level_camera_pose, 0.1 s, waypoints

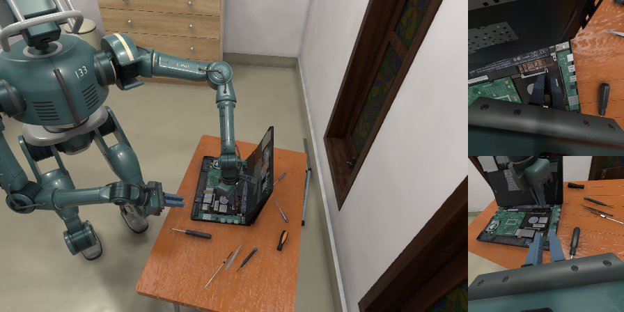R -145 938 689, 85 47 23, 25 1 -97, 14. L 45 995 749, 11 99 -1, -54 6 -84, 9. Base. Camera 1069, 4 71 70, 100 -5 0
R464735422585547523525501403014 L511749437511599499446506416009 B500500500

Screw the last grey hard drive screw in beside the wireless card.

L511749437511599499426508433000
